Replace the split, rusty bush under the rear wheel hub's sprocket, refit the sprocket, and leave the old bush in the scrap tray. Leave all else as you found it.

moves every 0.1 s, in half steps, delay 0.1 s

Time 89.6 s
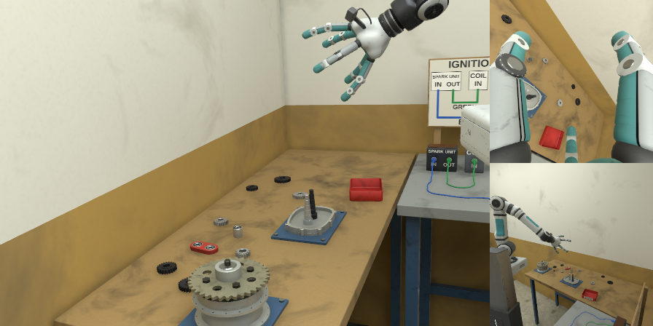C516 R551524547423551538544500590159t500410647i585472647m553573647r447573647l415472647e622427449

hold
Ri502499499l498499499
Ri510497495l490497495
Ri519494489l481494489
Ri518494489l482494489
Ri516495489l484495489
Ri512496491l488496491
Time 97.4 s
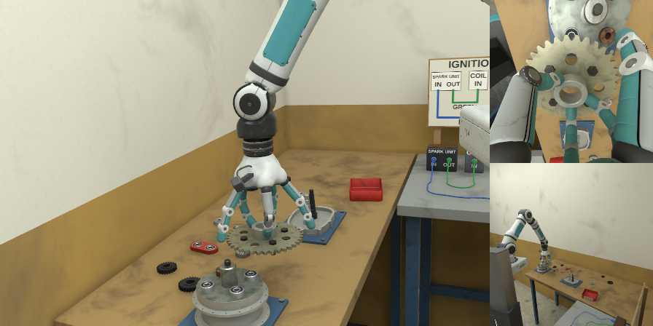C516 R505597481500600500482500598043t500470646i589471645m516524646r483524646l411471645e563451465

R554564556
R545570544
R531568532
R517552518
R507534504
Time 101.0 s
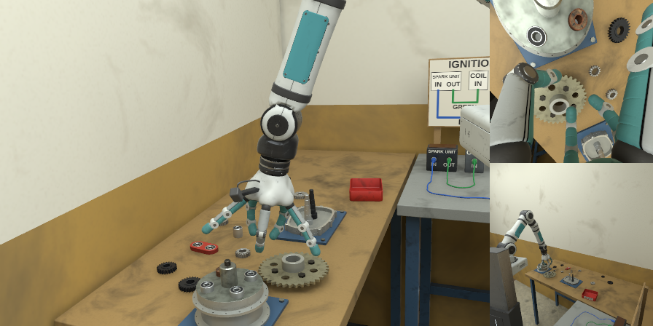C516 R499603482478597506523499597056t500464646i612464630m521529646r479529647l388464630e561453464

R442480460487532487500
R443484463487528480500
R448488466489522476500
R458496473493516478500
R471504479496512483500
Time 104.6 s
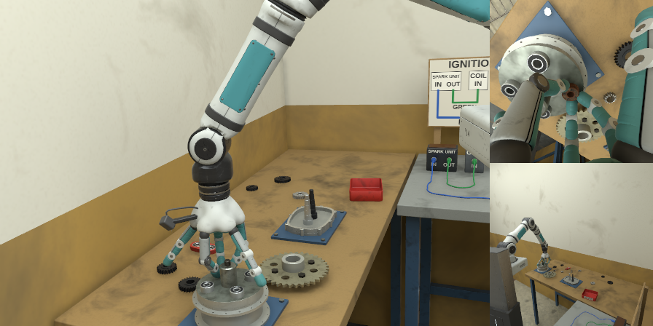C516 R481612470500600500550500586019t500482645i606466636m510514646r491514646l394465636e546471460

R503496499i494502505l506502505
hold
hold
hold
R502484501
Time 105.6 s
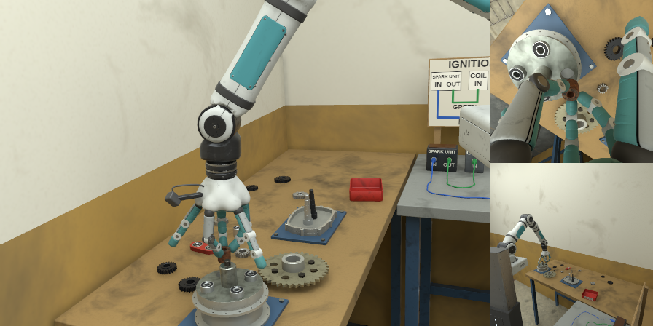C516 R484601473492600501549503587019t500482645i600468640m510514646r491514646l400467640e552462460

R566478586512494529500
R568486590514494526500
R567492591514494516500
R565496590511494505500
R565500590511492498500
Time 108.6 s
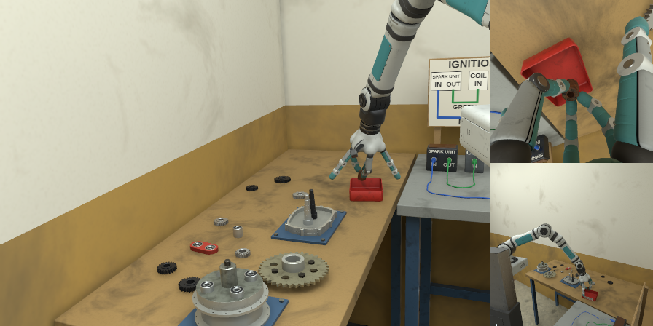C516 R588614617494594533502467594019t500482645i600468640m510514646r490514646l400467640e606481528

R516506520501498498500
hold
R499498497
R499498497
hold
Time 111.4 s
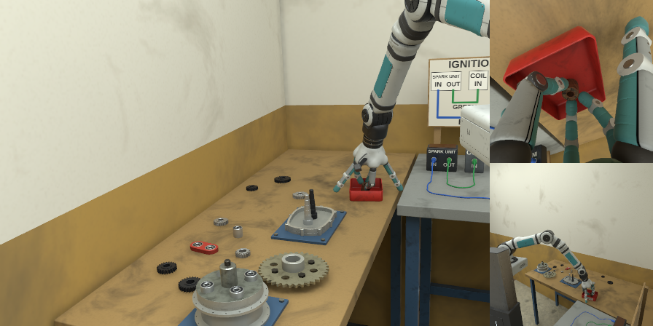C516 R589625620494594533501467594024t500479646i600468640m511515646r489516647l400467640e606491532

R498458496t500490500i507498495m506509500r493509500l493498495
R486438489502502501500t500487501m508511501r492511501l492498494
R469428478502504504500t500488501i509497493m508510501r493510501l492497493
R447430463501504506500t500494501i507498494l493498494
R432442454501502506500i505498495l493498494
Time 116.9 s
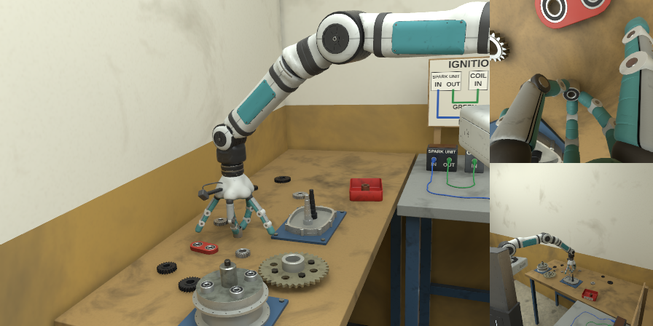C516 R487627556500600500527500596019t500482646i600468640m510514646r491515647l401468640e553507503

Rl507502504
hold
R502490497i496501502m488484488l505502502
R502474494502500501500i496502502
R500464478505502508500
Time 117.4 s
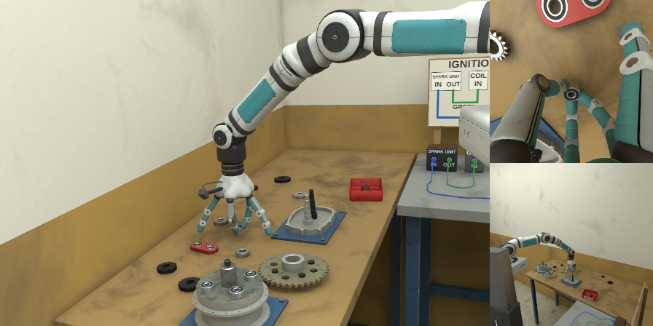C516 R487625556500600500527500596019t500482646i594469643m510515646r491514647l410471645e553504503

R499464454510504514500i496501502
R500466433514504519500
R500468419515504524500
R500468412515506529500
R499468402512508529500
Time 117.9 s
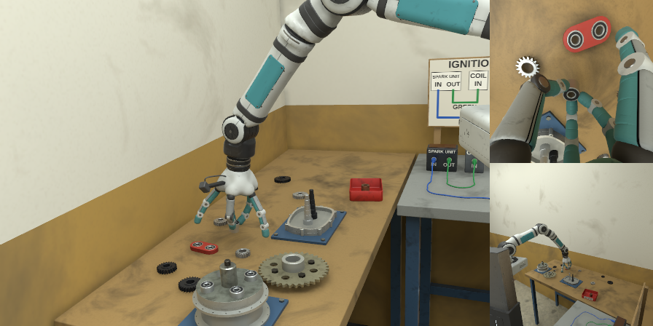C516 R486617539481597513531494595019t500482646i590470645m510515646r491514647l411471645e554479493

R499468395507508526500
R497470391499508516500
R496470392493510510500
R495470394490510505500t500524484i499501500m488482486r512478485
R495472394488508500500
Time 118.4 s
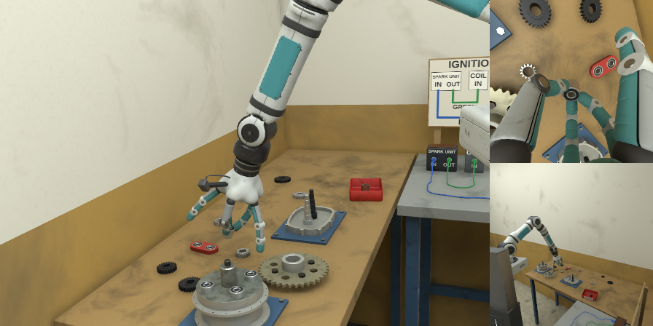C516 R484608511468594515540499591019t500482646i589471645m510515646r491514647l411471645e556465478

R494472391487508491500
R491472392483508482500m489482487
R492476395483508475500t500527482m487480485r514477483
R492480399485508469500t500530479m486478483r516475480
R493484407487506468500t500531477m485477481r516474479
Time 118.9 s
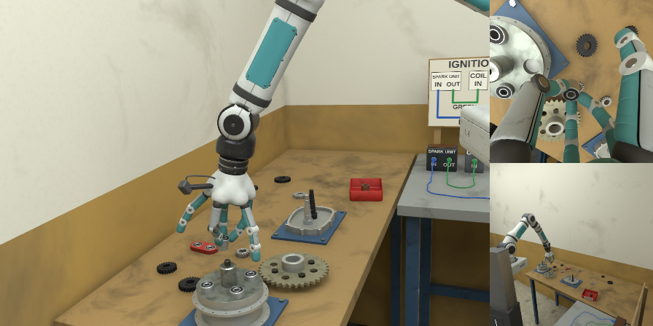C516 R482602482486599504548503588019t500482646i589471645m509514646r490514647l411471645e554461464

R495490420491506473500
R498506448495504482500t500530479m486478482r515475480l501500501
R500522478t500527482m488480485r514477483
R502518497t500524485i499500500m489483487r512479485
R502506501t499523486m490484488r511480486
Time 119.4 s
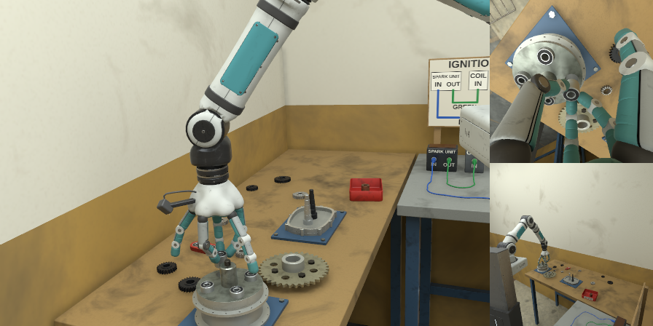C516 R481605469500600500551500586019t500482646i588471645m510514646r490514647l411471645e549466459

Ri501500500
hold
hold
hold
R502498504
hold
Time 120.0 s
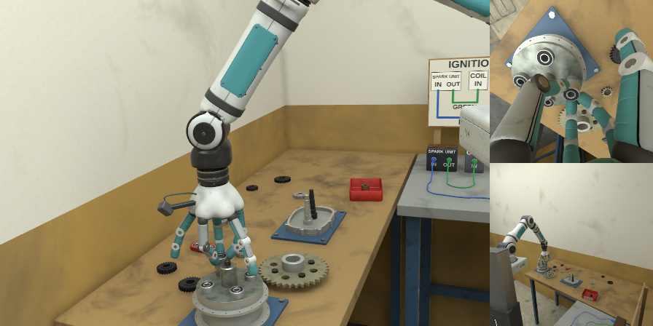C516 R481605469500600500551500586019t500482647i590471645m510514645r490514647l412471646e549466459

R502498504
hold
hold
hold
R503504499495500497500
R503510499492500495500
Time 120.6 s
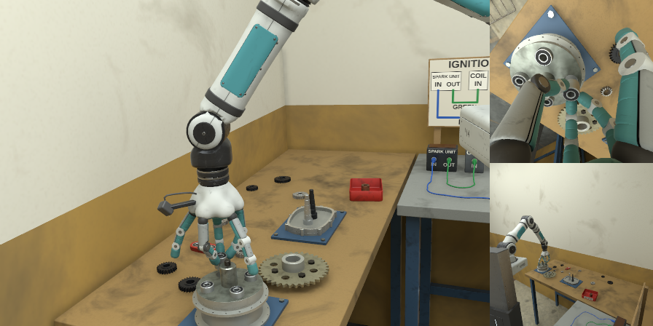C516 R481605470501600499551501586019t500482647i589471645m510514645r490514647l412471646e549467460

R501512503493500496500
R503512502
R503508502
R503506502
R502506501
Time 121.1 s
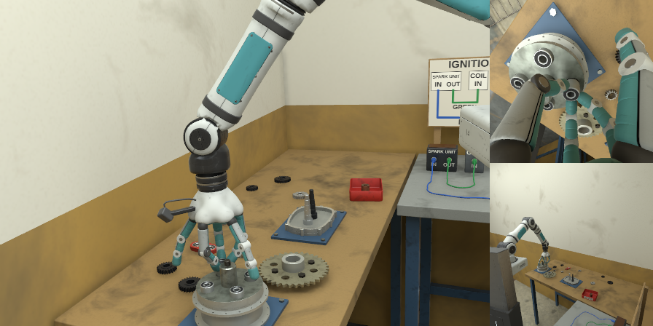C516 R481609470503600496551502586019t500482647i589471645m510514645r490514647l412471646e547470461

R502508501
R502510501t499524485m491484489l499500500
R502508501
R502504501
R503502502
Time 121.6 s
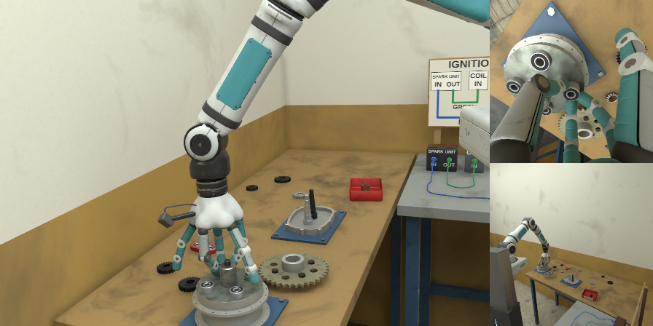C516 R481611470503600496551502586019t500482647i589471645m510514645r490514647l410471645e546471461

hold
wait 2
R503500499t499513493m495492495r506489494
Rt500501500m500499500r500499500
R502500501t500499500m500501500r500501500
Rr499500500
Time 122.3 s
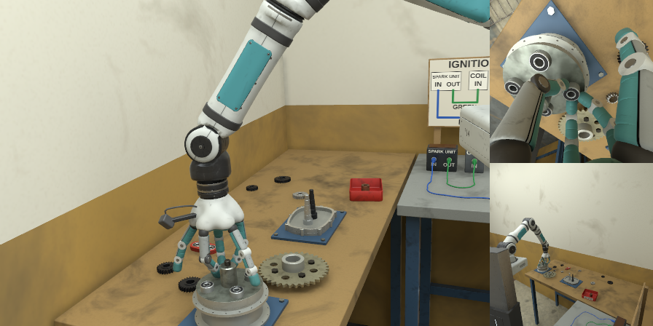C516 R481612470502600496551502586021t500481647i589471645m511515646r490514647l411471646e546472461

Rt500500499m500500499r499500499
Rt500500499m501500499r499500499
Rt500496499i502499499m503504499r497504499l498499499
R502494501t500491499i512496493m507508500r494509499l488496493
R502478501t500489500i513496492m508510501r493510500l484495489
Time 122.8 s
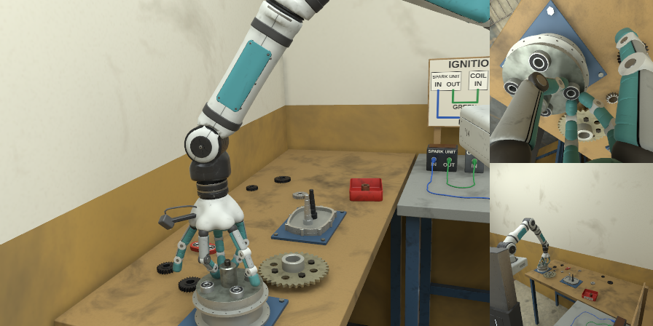C516 R481612470502600496551502586025t500478647i590471645m512516645r489516647l410471645e546472461

R504460501499500502500t500489500i513496492m508511501r492510500l484495489
R513450506502500511500t500490500i512496492m507510501r493509500l488496491
R523452515506500520500t500490500i509497493m507510500r493509500l492497493
R540462526509500527500t500489500i508497494m507510500r493510500l495498495
R557478537509500530500t500491500m506508500r494509500l496499497
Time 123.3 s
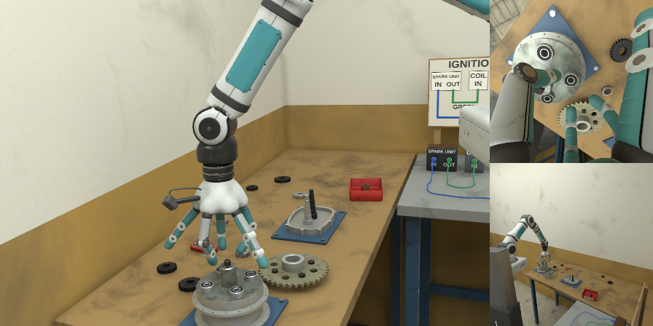C516 R484601472492600499550505586063t500461646i609465633m523532646r477531646l390464632e555459461

R572494547511500526500m503505500
R582506553511502517500
R584518557506500499500i501500499
R582526558499500483500
R576532556494500472500
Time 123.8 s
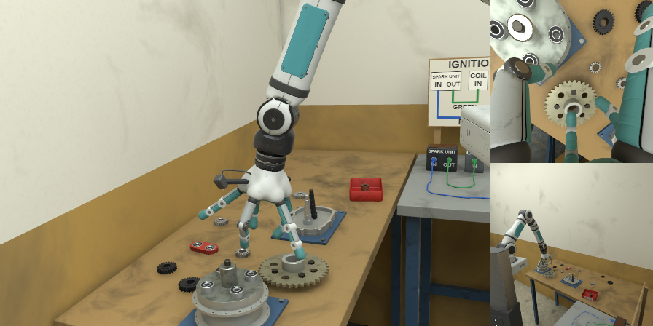C516 R502602484478597506550506587078t500453646i611464631m527538646r473538646l387463629e563452466

R570534550492500468500i502499498
R553534539492500476500
R534528525495500485500
R517516511
R508504503
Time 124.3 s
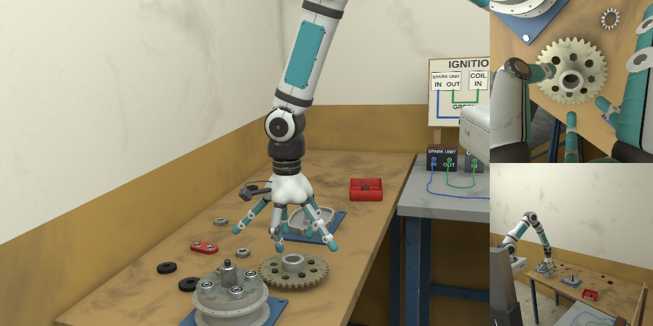C516 R518611495500600500550500587079t500453646i613463629m527538646r472538646l387464629e560458476

hold
hold
hold
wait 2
R501498498
hold
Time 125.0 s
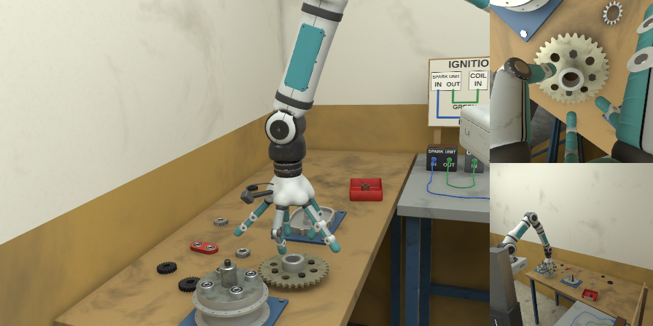C516 R518611495500600500550500587079t500453646i613463629m527538646r472538646l387464629e560458476

hold
hold
R502518501t500503500m499498500r501498500
R502536501498500499500t500507500m497495500r503495500
R502542501t500510500m495492500r505492500
R502536501t500511500m493491500r507491500
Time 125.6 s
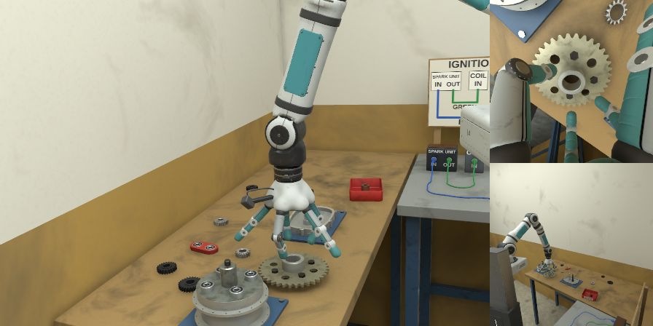C516 R518616495500600499550500587072t500458646i613463629m526536646r474536646l387464629e557462478

R503528499t500511500m493491500r507491500
R503518499t500511500m493491500r507491500
R502510501t500511500m494491500r507491500
R503506499t500499500m493491500r507491500
Rt500507497i499500501m497496498r503496498l501500501
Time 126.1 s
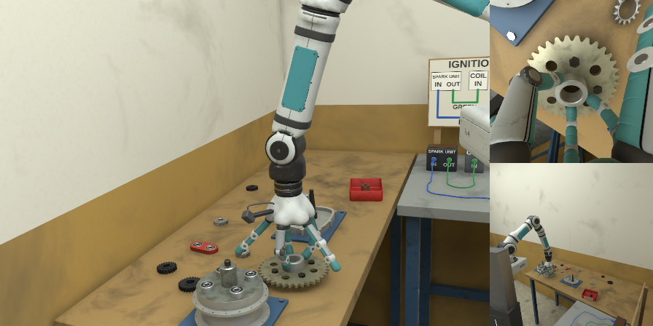C516 R518622495500600499550500587046t500470648i613463629m518525647r482525647l387464629e555466479

R503502499t500521489i497501503m491487492r509486492l503501503
Rt500533480i494502505m485480485r515479485l506502505
Rt500534478i492503507m483478484r516476483l507502506
Rt500533479l506502505
Rt500532480i494502505m484477485l506502505
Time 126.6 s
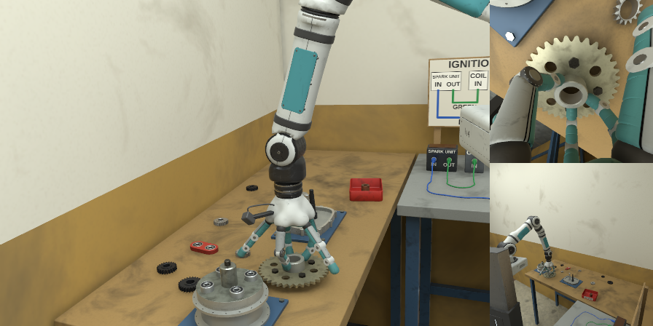C516 R518623495500600499550500587043t500471646i608465634m517524646r483525646l392465634e555466479

Ri494502505l506502505
Ri494502504l506502504
Ri497501502l503501502
hold
R502496501l503501502
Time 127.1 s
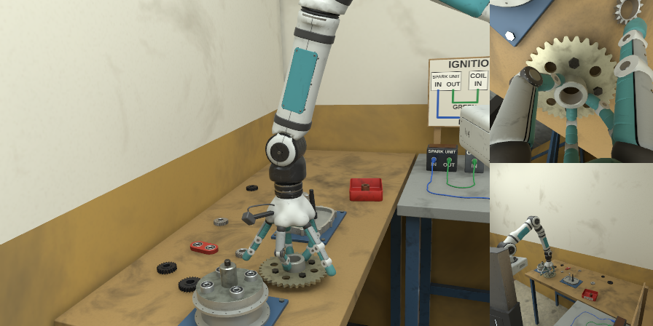C516 R518623495500600499550500587043t500471646i598468642m517524646r483525646l401468640e555466479

R502480501
R499460497
R490432489
R479410477
R467410462
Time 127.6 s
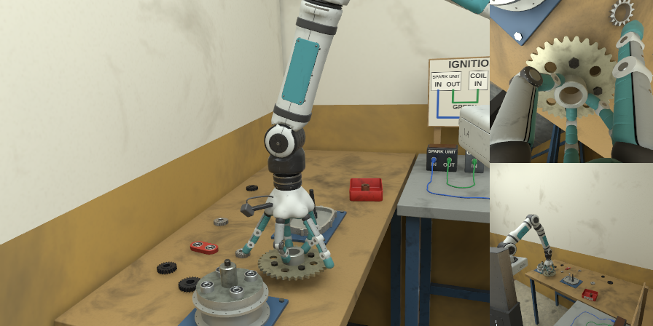C516 R517614494500600499550500586043t500471646i597469642m517524646r483525646l403469642e560458474

R456420450
R448434445500498500500
R442442439
R441452433
R439458432
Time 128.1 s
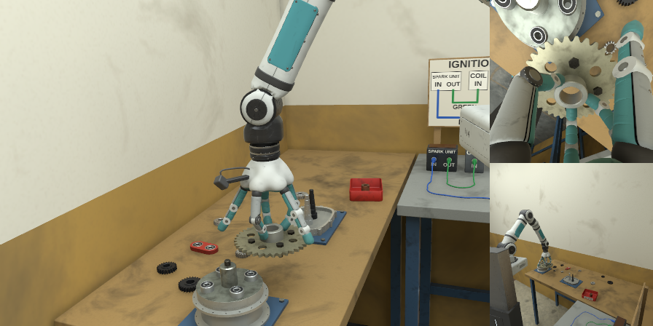C516 R503596479500600500549500587043t500471646i597469642m517524646r483525646l403469642e562451463

R438468431500498500500
R437478433
R444494440t500531481i503499498m485477484r516474483l501500500
R457510453
R479522474
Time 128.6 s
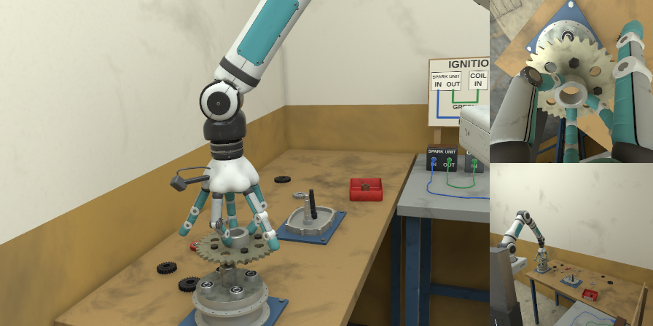C516 R488592463501600500549499587043t500471646i597469642m517524646r483525646l404469642e558455455

R493522493l503501502
R503512502
R502500504
hold
Rl500500499
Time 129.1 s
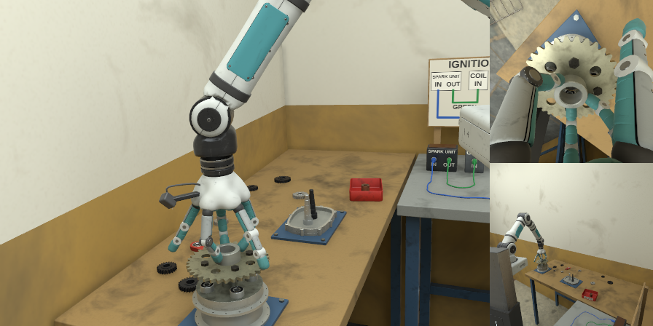C516 R485597459501600500549500587043t500471646i598468641m517524646r482525646l407470644e553459454

hold
hold
R503492502r516474483l503501501
hold
R503492502
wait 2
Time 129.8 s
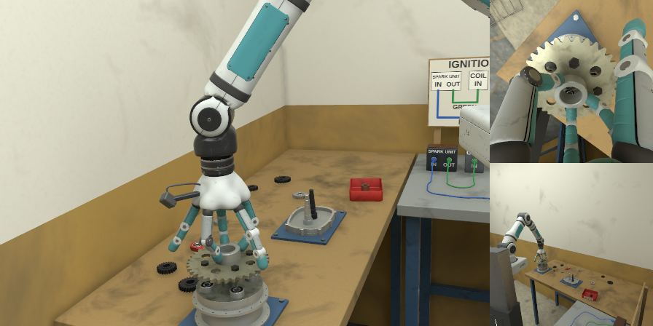C516 R485597459500600500549500587043t500471646i598468641m517524646r482524646l410471645e554459454

R501498503
R501502503500498500500
R502506501
R502506501
R502508501
R502510501
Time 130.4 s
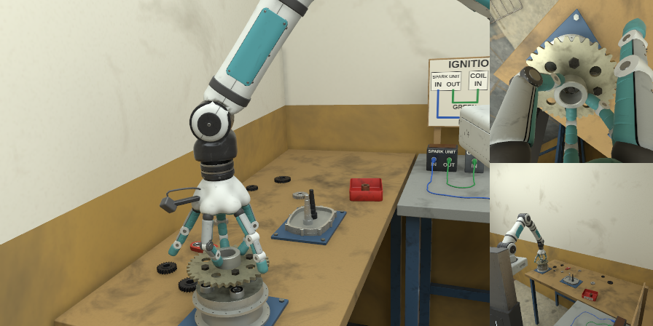C516 R484600459501600500548500588043t500471646i598468641m517524646r482524646l410471645e552461454

R503512502
R503512502
R503510502
R502506501
R502502501
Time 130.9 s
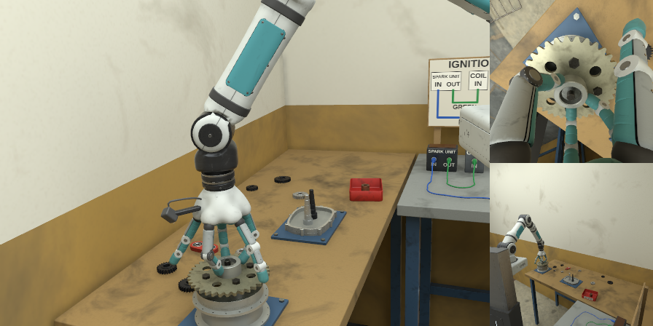C516 R485604460501600500548500588043t500471646i598468641m517524646r482524646l410471645e550463454

R502498501
R503496502
hold
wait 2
R502498501t500517493i501500500m492487494r508486493
R502500501t500501500m500499500r500499500
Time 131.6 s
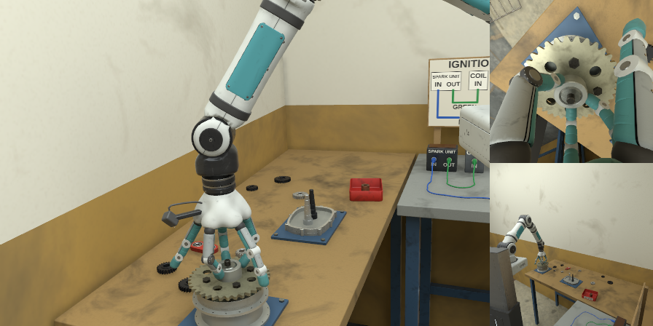C516 R485606460501600500548500588043t500471646i598468641m517524646r482524646l410471645e550464454

Rt500499500m500501500r500501500
hold
Rt500500499i499500501m500500499r500500499
Rt500499499m501500499
Rt500495500i500499500m503503500r497503500l498500499
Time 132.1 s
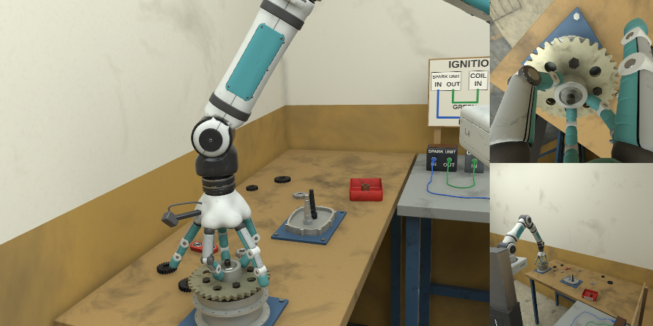C516 R484606459501600500548500588048t500469646i599468641m518526646r481527647l410471645e549465454

R503496502t500490500i507498495m506507500r495507500l489496494
R503482502t500488500i506498495m507509500r493510500l484495491
R503466502499500502500t500489500i511497491m508510500r493510500
R507444500499500509500t500490500i509497493m507510500r493509500l488496491
R514428500500500514500t500489500i508497493m507510500r493509500l491497493
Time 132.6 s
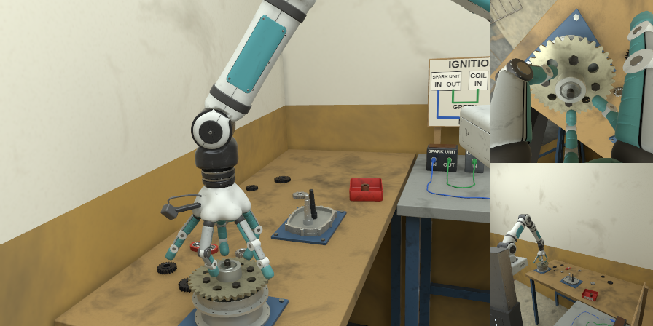C516 R485601460499600500548500588074t500455646i606466635m526536646r474537647l396466636e551462454

R519424500502500523500
R523428501502500530500i502499498r497504500l496499496
R526432500502500530500i503499497
R526438500501500527500l497499497
R524454499501500520500
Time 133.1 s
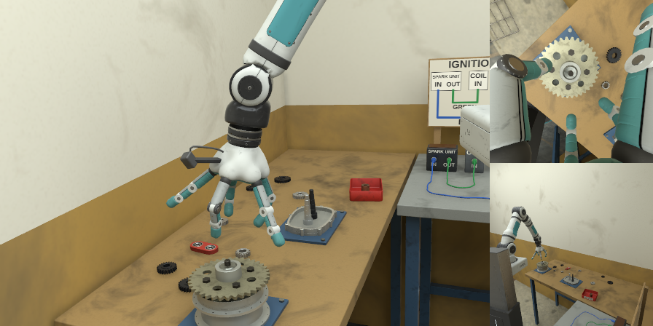C516 R489582459476597502547510588093t500446646i611464631m531544646r468544647l390465632e568445453

R519472500501500513500
R512488500
R506496502501500503500
hold
hold
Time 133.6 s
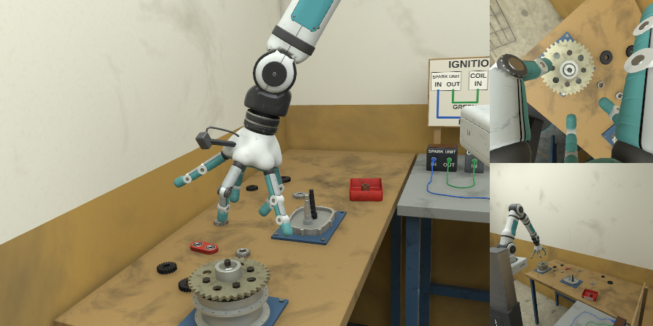C516 R492577459467594503546513588093t500446646i611464631m531544646r468544647l388464630e577439452

hold
hold
hold
hold
hold
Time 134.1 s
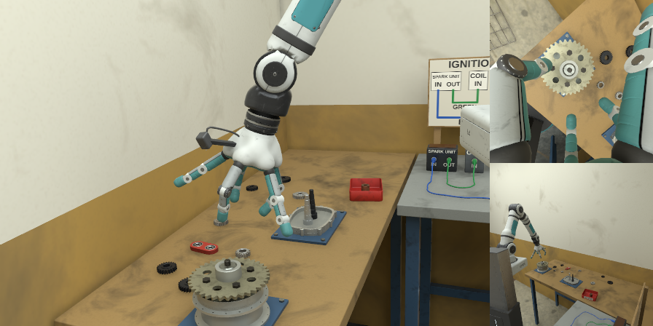C516 R492577459467594503546513588093t500446646i611464631m531544646r468544647l388464630e577439452

hold
hold
